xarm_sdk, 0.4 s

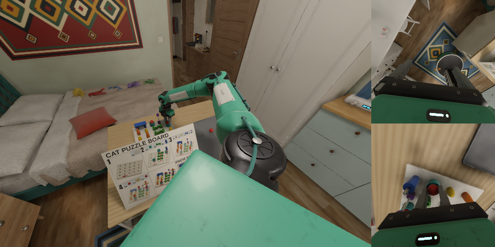R 614 -566 60, 1 1 -100, -100 2 -1, 28. L 519 460 447, 0 0 -100, 0 -100 0, 110. Base. Head -55 43. Camera 103 -68 695, 42 -60 -68, -82 -57 0
right.set_servo_cartesian([613.6, -566.1, 59.7, -179.4, 0.3, -91.1])
right.set_gripper_position(218)
left.set_servo_cartesian([519.0, 460.2, 447.0, 179.9, 0.1, 0.0])
left.set_gripper_position(850)
base.move(0.0, 0.0, 0.0)
head.move(-55.1, 43.0)

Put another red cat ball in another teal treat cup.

right.set_servo_cartesian([613.2, -565.9, 57.0, -179.3, 0.3, -91.1])
right.set_gripper_position(319)
left.set_servo_cartesian([518.5, 460.2, 447.1, 179.9, 0.1, 0.0])
